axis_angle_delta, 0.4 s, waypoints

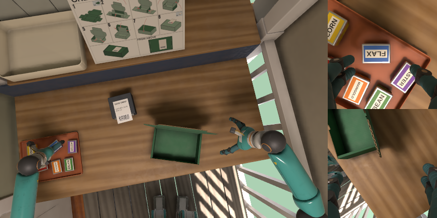R 618 -192 215, 8 29 -95, 94 -35 -3, 126, tips 0 -75 145, 12 74 146, -12 74 147. L 537 621 80, 20 16 -97, 63 -78 0, 91, tips 0 55 145, 12 -54 147, -12 -54 147. Base. Camera 601 95 1089, 14 -1 -99, 2 -100 1

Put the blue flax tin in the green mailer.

right position: 0.0 0.0 0.0; thumb: 0.0 0.0 0.0; index: 0.0 0.0 0.0; middle: 0.0 0.0 0.0
left position: -0.2 2.3 -0.2; rotation: 0.35 0.03 0.94 2.7; gripper: 9.2; thumb: 0.0 0.0 0.0; index: 0.0 0.0 0.0; middle: 0.0 0.0 0.0
base: 0.0 0.0 0.0
